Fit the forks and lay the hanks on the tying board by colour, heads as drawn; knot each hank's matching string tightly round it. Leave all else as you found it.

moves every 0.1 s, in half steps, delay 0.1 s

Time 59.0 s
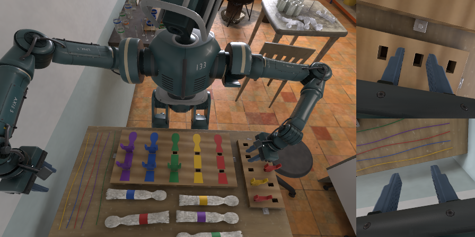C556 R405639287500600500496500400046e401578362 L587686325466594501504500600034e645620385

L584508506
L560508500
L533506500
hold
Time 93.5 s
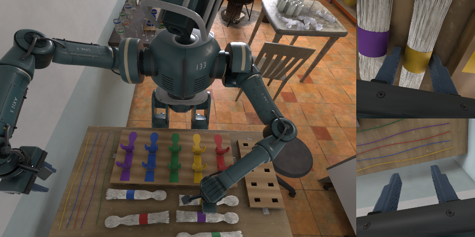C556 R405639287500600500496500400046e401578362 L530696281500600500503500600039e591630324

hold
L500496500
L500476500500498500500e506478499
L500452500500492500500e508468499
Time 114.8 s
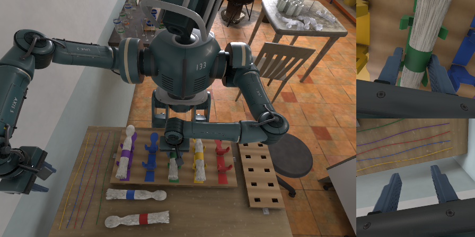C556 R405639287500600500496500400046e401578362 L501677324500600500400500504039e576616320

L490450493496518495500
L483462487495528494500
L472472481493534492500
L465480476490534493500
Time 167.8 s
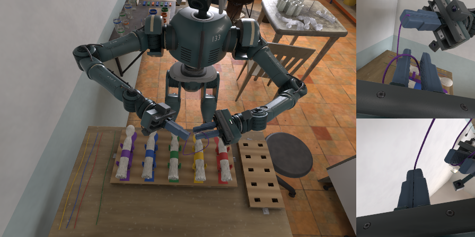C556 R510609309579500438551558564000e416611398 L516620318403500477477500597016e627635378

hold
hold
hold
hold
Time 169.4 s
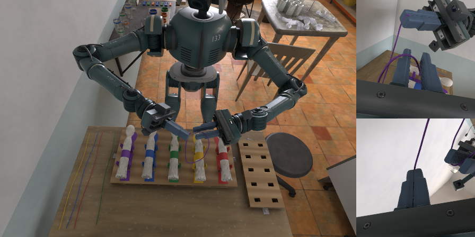C556 R510609309579500438551558564000e416611398 L516620318403500477477500597016e627635378

hold
hold
hold
hold
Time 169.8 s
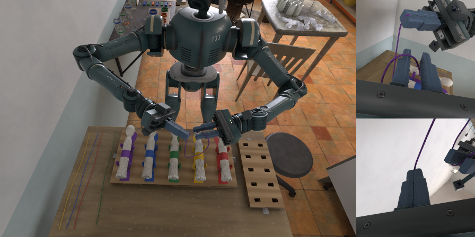C556 R510609309579500438551558564000e416611398 L516620318403500477477500597016e627635378

hold
hold
hold
hold
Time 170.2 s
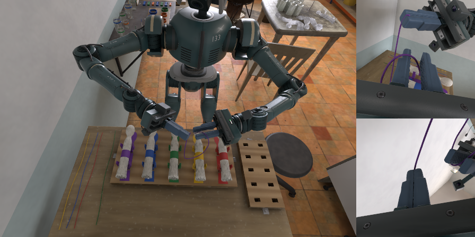C556 R510609309579500438551558564000e416611398 L516620318403500477477500597016e627635378

hold
hold
hold
hold
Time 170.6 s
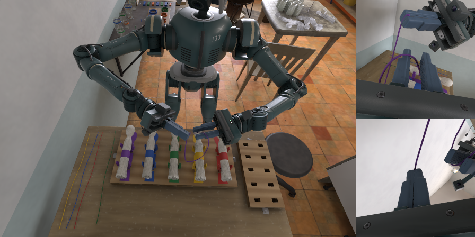C556 R510609309579500438551558564000e416611398 L516620318403500477477500597016e627635378

hold
hold
hold
hold
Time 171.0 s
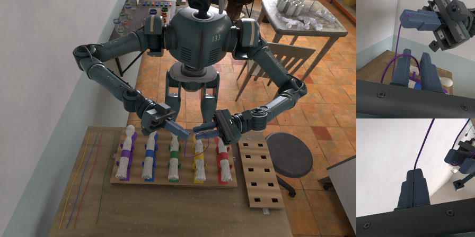C556 R510609309579500438551558564000e416611398 L516620318403500477477500597016e627635378

hold
hold
hold
hold
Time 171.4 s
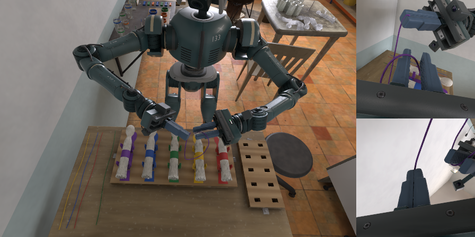C556 R510609309579500438551558564000e416611398 L516620318403500477477500597016e627635378

hold
hold
hold
hold
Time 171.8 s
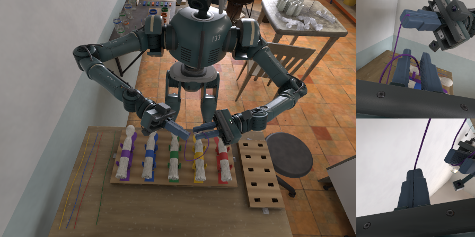C556 R510609309579500438551558564000e416611398 L516620318403500477477500597016e627635378

hold
hold
hold
hold
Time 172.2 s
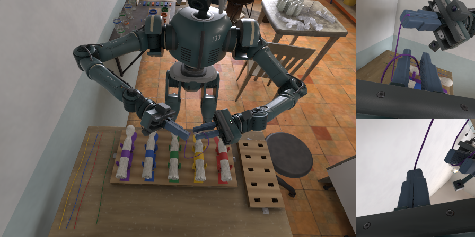C556 R510609309579500438551558564000e416611398 L516620318403500477477500597016e627635378

hold
hold
hold
hold
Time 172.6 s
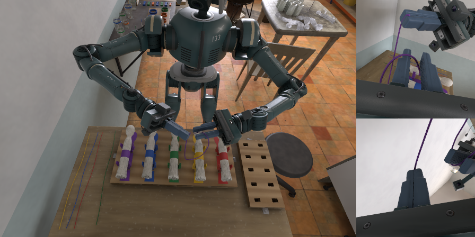C556 R510609309579500438551558564000e416611398 L516620318403500477477500597016e627635378

hold
hold
hold
hold
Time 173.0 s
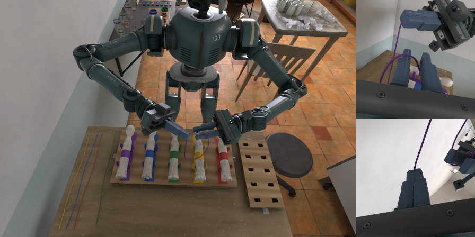C556 R510609309579500438551558564000e416611398 L516620318403500477477500597016e627635378

hold
hold
hold
hold
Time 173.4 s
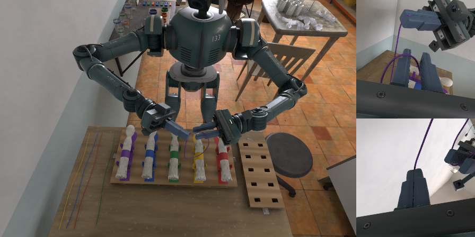C556 R510609309579500438551558564000e416611398 L516620318403500477477500597016e627635378

hold
hold
hold
hold
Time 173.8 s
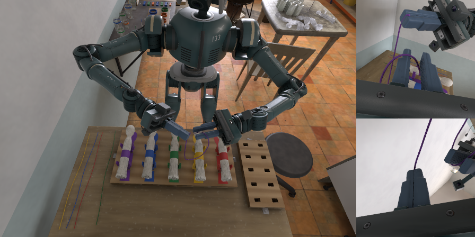C556 R510609309579500438551558564000e416611398 L516620318403500477477500597016e627635378

hold
hold
hold
hold
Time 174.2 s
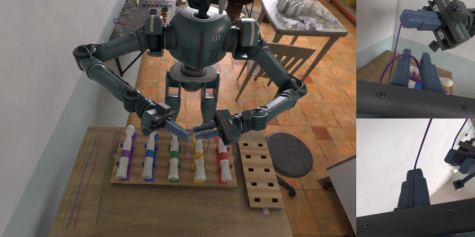C556 R510609309579500438551558564000e416611398 L516620318403500477477500597016e627635378

hold
hold
hold
hold
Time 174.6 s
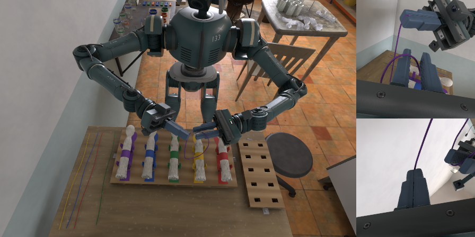C556 R510609309579500438551558564000e416611398 L516620318403500477477500597016e627635378

hold
hold
hold
hold
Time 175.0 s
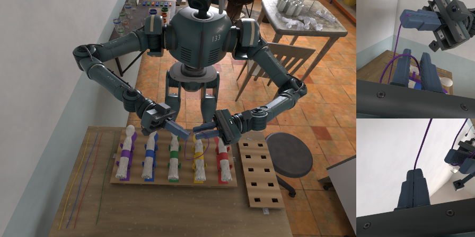C556 R510609309579500438551558564000e416611398 L516620318403500477477500597016e627635378

hold
hold
hold
hold
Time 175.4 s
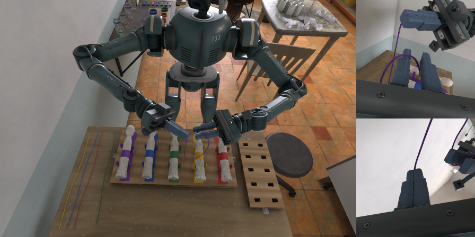C556 R510609309579500438551558564000e416611398 L516620318403500477477500597016e627635378

hold
hold
hold
hold
hold
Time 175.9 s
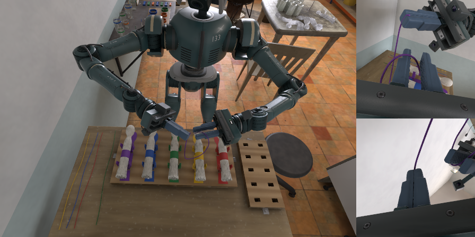C556 R510609309579500438551558564000e416611398 L516620318403500477477500597016e627635378

hold
hold
hold
hold
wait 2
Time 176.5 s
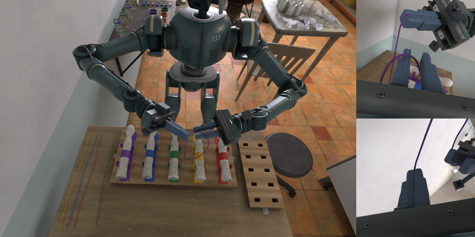C556 R510609309579500438551558564000e416611398 L516620318403500477477500597016e627635378

hold
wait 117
R497482508491492506500 L490516503501504496500
R492464517480482510500 L481532505502508494500
R490456520476478512500 L474540508500510493500
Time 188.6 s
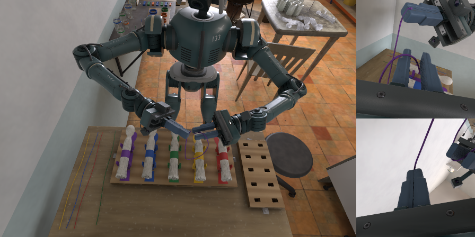C556 R510607310581499441546562563000e415611398 L515622319402501479479500598016e626635378

R489458522475478513500 L474540508500510493500
R490456523473478512500 L477540507500510493500
R489456522473476512500 L478540506500510493500
R490458520473476512500 L475540506502510494500
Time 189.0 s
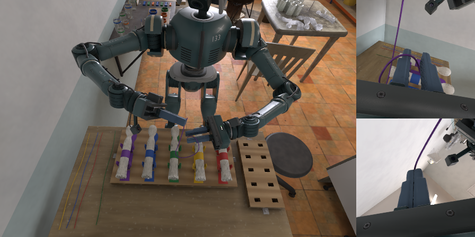C556 R507598315590497456530577556000e415611399 L510630320401506486486500599016e622638376

R490458520474478511500 L476538505502510494500
R488460519476478512500 L475538503500510493500
R487460517474478511500 L475536503500510493500
R484456518471478508500 L470538503500506493500
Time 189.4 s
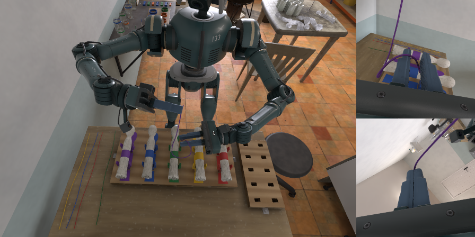C556 R505589319596499472514589544000e416609398 L504639321401511494494500600016e616641374

R479454517471480505500 L467540500500502493500
R478452516470480503500 L466542499500500493500
R478454516470480503500 L464542498
R476456515470480503500 L464540498501500496500
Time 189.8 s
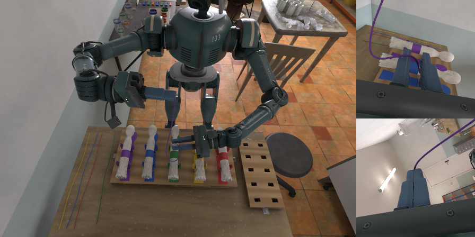C556 R500579322599498487505597525000e419607395 L497647321401516496495500600016e609643373

R476456515470480503500 L465538496500500493500
R477458513473480502500 L466534495500500493500
R479464511476484502500 L471530495499500494500
R487478507484490501500 L481522498
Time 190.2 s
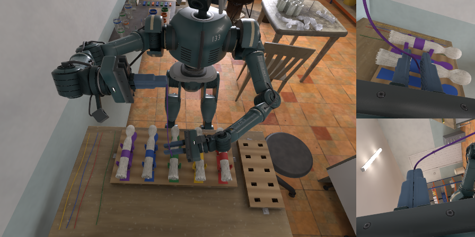C556 R495570325600499502500600505000e424604391 L490655320402520496496500600016e602645371

hold
hold
hold
hold
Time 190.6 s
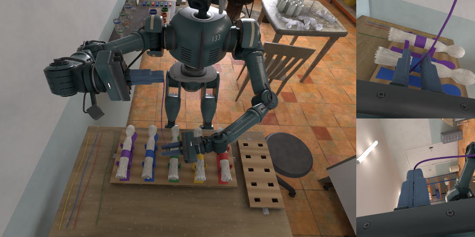C556 R494568326600500505500600500000e426602389 L488657320402521496496500600016e599645371

hold
hold
hold
hold
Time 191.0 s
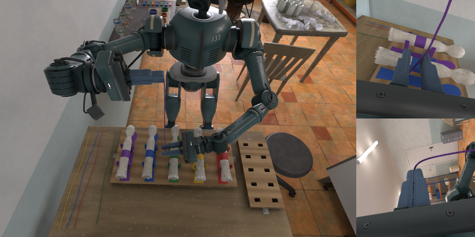C556 R494568326600500505500600500000e426603389 L488657320402521496496500600016e599645371

hold
hold
hold
hold
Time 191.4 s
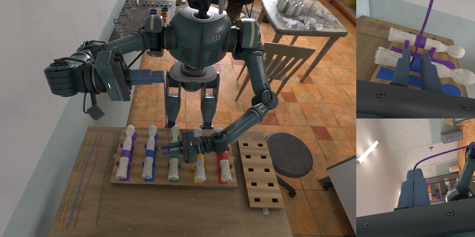C556 R494568326600500505500600500000e426603389 L488657320402521496496500600016e599645371

hold
hold
hold
hold
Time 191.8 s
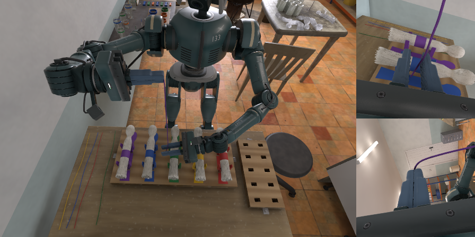C556 R494568326600500505500600500000e426603389 L488657320402521496496500600016e599645371

hold
hold
hold
hold
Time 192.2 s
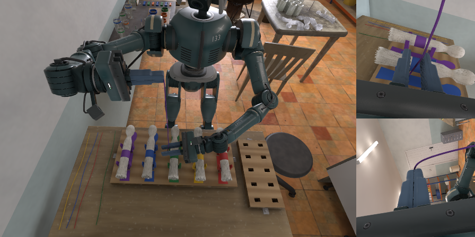C556 R494568326600500505500600500000e426603389 L488657320402521496496500600016e599645371

hold
hold
hold
hold
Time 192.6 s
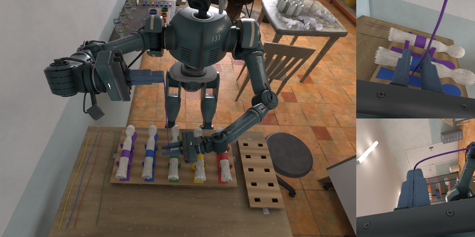C556 R494568326600500505500600500000e426603389 L488657320402521496496500600016e599645371

hold
hold
hold
hold
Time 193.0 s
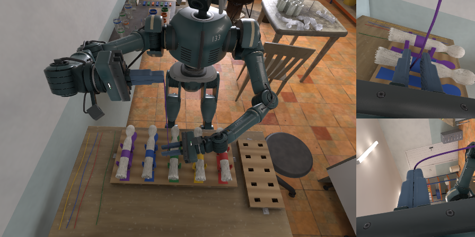C556 R494568326600500505500600500000e426603389 L488657320402521496496500600016e599645371

hold
hold
hold
hold
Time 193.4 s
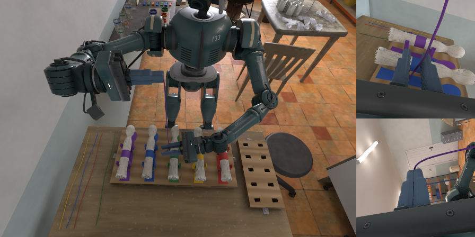C556 R494568326600500505500600500000e426603389 L488657320402521496496500600016e599645371

hold
hold
hold
hold
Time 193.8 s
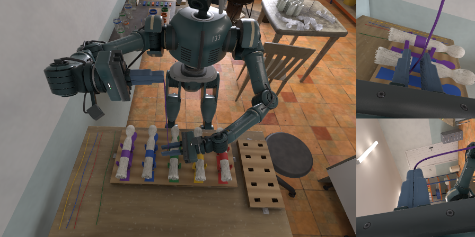C556 R494568326600500505500600500000e426603389 L488657320402521496496500600016e599645371

hold
hold
hold
hold
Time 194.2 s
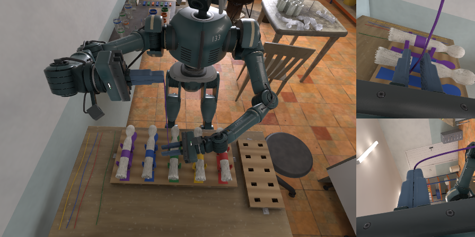C556 R494568326600500505500600500000e426603389 L488657320402521496496500600016e599645371

hold
hold
hold
hold
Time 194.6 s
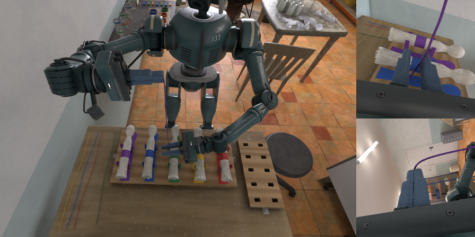C556 R494568326600500505500600500000e426603389 L488657320402521496496500600016e599645371

hold
hold
hold
hold
hold
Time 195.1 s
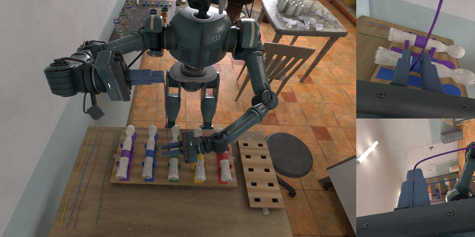C556 R494568326600500505500600500000e426603389 L488657320402521496496500600016e599645371

hold
hold
hold
hold
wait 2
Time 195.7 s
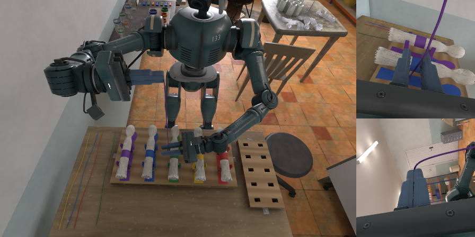C556 R494568326600500505500600500000e426603389 L488657320402521496496500600016e599645371

hold
hold
hold
hold
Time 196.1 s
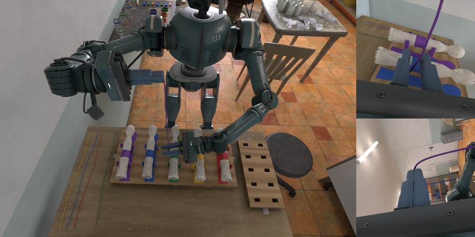C556 R494568326600500505500600500000e426603389 L488657320402521496496500600016e599645371

hold
hold
hold
hold
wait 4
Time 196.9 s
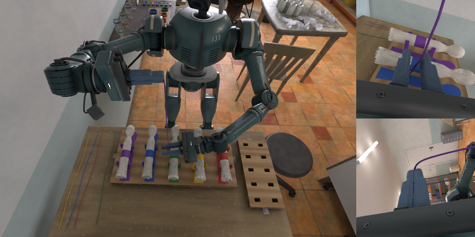C556 R494568326600500505500600500000e426603389 L488657320402521496496500600016e599645371

hold
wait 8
L500500500500500500484
hold
hold
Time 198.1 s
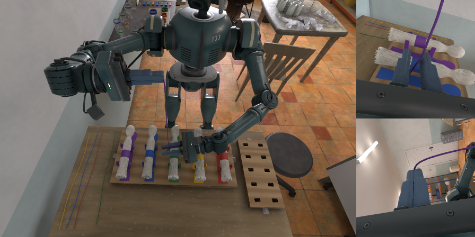C556 R494568326600500505500600500000e426603389 L488657320402521496496500600014e599645371

hold
hold
hold
L500500500496500499500
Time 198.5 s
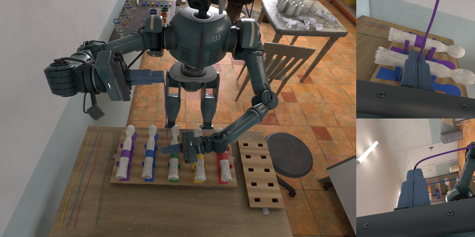C556 R494568326600500505500600500000e426603389 L488657320402521496496500600000e599645371

L500498500483504499500
L500496500468506499500
L500496500461508498500
L500492500461508498500
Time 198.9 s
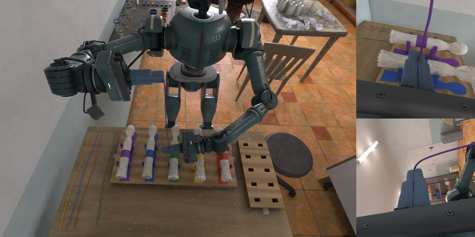C556 R494568326600500505500600500000e426603389 L488657320402521495498512599000e599646371

L500488500463508499500e501496498
R497506500504500501500 L500478503467508500500
R483522502512500501500 L505460504477506500500
R469542504522500501500 L507438508486504502500
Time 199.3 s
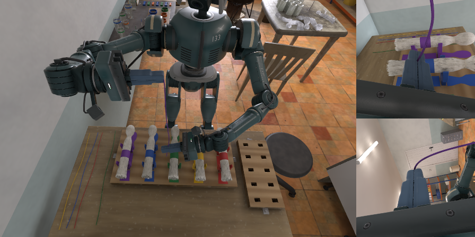C556 R494569326600500505500600501000e426603389 L488654320402520495503539592000e600645371

R459558504529500502500 L510420510488502506500
R456566504536500502500 L512410511487502507500
R461570498536500502500 L512408511487502507500
R470570493536500502500 L509406512484502508500
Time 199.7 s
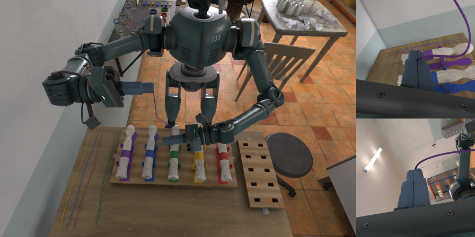C556 R486580327600500505499598521000e420608393 L490638322402517495504549587000e604640370

R484568485536500502500 L507408510477502507500
R493570480536500502500 L506408509468504509500
R502568474534498501500 L504410508466504509500
R511566468534500501500 L503412510466504509500
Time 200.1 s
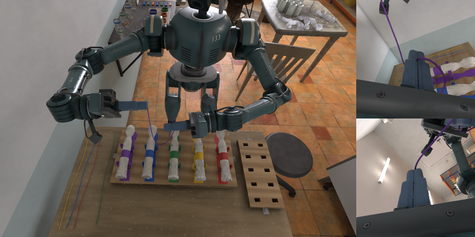C556 R482595324600500504498589546000e419613394 L492618325401510495502563578000e606633369

R521558463533500503500 L501416508470502510500
R532546461533500503500 L499428504477502507500
R556530462533500503500 L498442499487502507500
R578516467530500503500e545494467 L496456495498500506500e491492498
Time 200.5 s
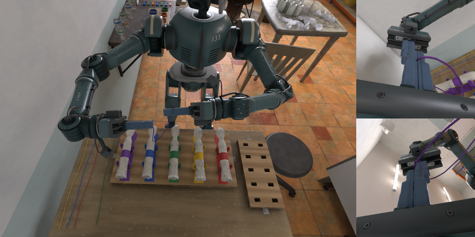C556 R486607317600500505497574567000e425617388 L492601326400503495499578562000e605628368

R593506483523500503500e534492475 L499476492508500503500e495480496
R595500497517502501500e521494486 L499488484513500503500e491482496
R576500503513502500500 L500494467519500502500
R552500502507500500500 L499502449524500501500
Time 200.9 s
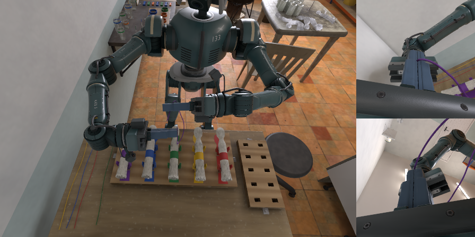C556 R505609312600500505496560580000e433616382 L492594324400500495497577564000e603625367

R524500501504500501500 L502510428532498501500
L503526420534498501500
L501546426534500501500
L498564440536500502500
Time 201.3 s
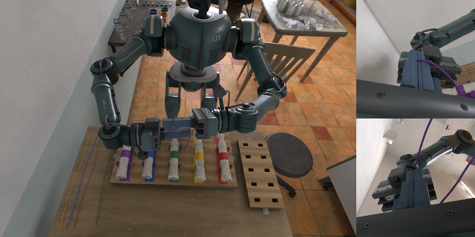C556 R511609313600500505496557582000e434616381 L492597311400500495496561579000e594623366

L496580462536498502500
L495584481532498501500
L493572492524498501500
L494550498517500501500
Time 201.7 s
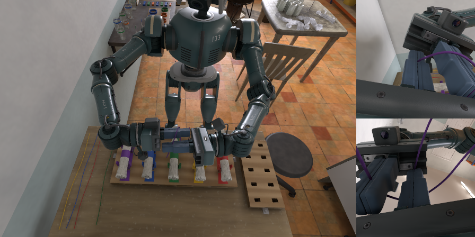C556 R511609313600500505496557582000e434616381 L492612302400500495496539592000e586628366

L498524499510500500500
hold
L500500500
hold
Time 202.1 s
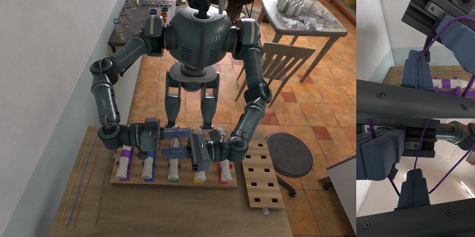C556 R511609313600500505496557582000e434616381 L491619301400500495496530595000e585631367

L500500500
hold
hold
hold
